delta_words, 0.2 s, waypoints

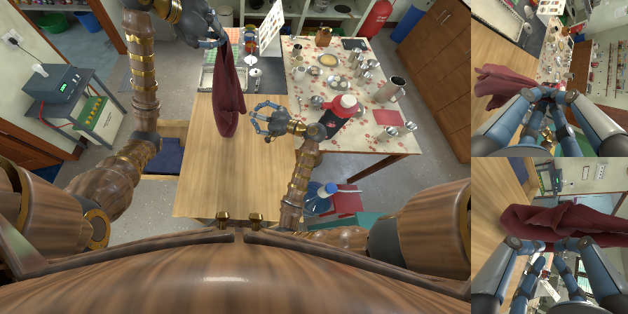R 94 643 532, -73 34 60, 28 -65 71, 30, tips 0 -25 177, 26 0 176, 0 24 176, -24 0 176. L -53 356 642, 60 62 51, 9 -68 73, 1, tips 0 10 180, 11 2 181, 1 -11 182, -10 -4 184. Base. Camera 1077, 0 90 44, 100 0 0

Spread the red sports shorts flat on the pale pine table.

R left 11 up 12 near 9 tipnear 3 cw 2 tipright 3 open 7t500497502i503500503m500504503r495500503 L up 1 tipaway 0 close 1t500475484i467498477m499537474r540503474
